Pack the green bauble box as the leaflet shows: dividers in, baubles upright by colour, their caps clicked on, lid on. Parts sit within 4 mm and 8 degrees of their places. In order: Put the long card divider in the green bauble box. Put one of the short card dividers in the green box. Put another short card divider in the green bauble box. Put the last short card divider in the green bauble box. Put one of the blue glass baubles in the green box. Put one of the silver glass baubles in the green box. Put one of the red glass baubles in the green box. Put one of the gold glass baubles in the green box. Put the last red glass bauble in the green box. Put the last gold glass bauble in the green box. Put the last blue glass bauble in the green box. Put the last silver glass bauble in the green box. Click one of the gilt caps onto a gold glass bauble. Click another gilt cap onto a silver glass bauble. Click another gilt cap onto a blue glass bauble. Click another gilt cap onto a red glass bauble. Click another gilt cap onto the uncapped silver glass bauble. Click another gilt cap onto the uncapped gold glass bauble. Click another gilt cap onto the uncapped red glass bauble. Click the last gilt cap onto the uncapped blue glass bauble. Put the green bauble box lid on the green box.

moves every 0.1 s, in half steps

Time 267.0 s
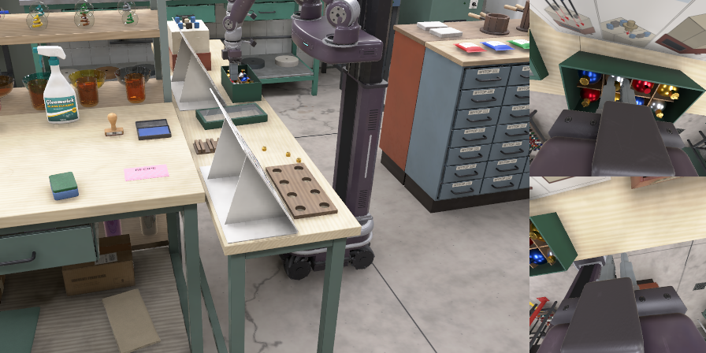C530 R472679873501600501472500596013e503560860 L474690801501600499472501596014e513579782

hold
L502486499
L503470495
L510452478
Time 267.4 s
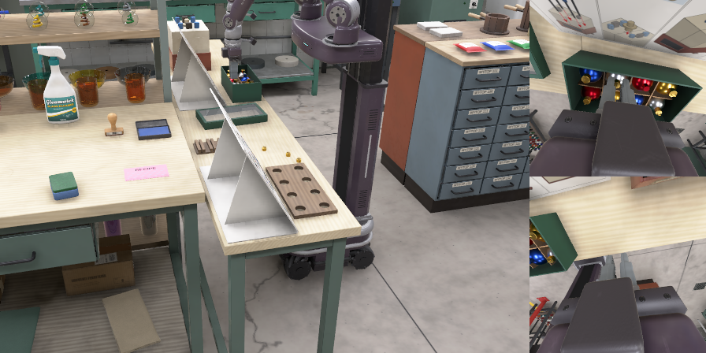C530 R472679873501600501472500596013e503560860 L474687801501600499472501596013e513577782

L521446453
L533462428
L540486408
L542498401
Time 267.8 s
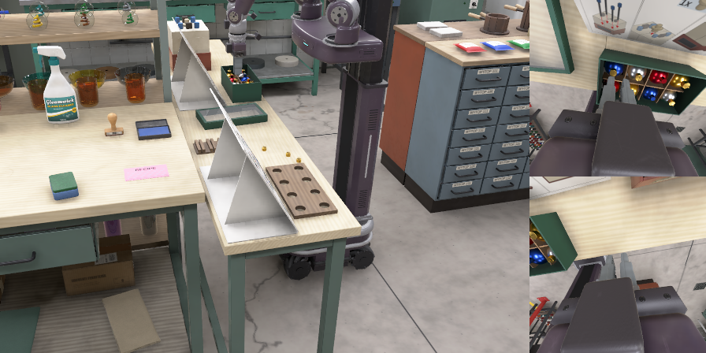C530 R472679873501600500472500596013e503560860 L480680787500600500472500596013e517567773

L544500400
L545500399
L547504397
L545506399
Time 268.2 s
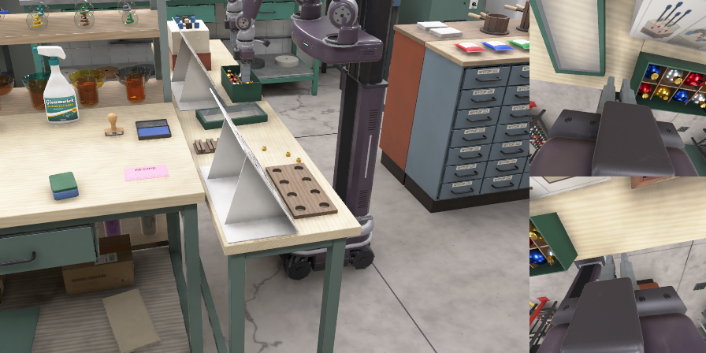C530 R472679873501600500472500596013e503560860 L488681765500600500473500596013e520562760

L544508400
L544512400
L544514400
L545514399
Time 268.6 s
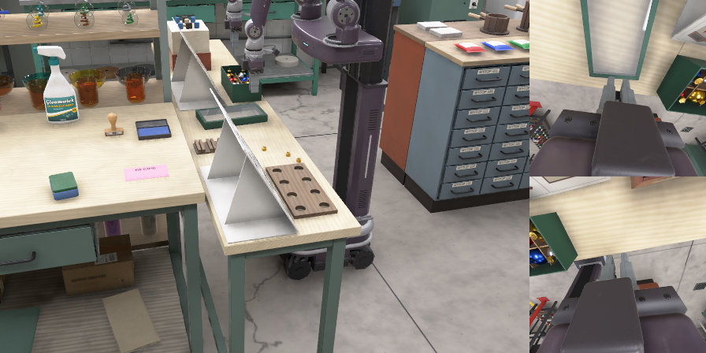C530 R472679873501600500472500596013e503560860 L497683744500600500473500596013e522562746

L544512400500500500500
L544514400
L544514400
L544514400
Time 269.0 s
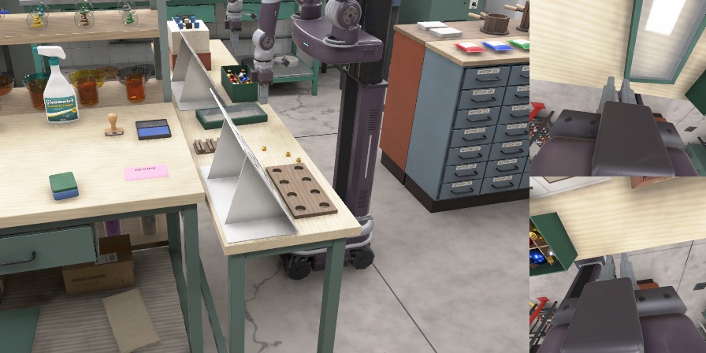C530 R472679873501600501472500596013e503560860 L505686722500600501473499596013e525563730

L544514400
L544514400
L544514400
L544514400
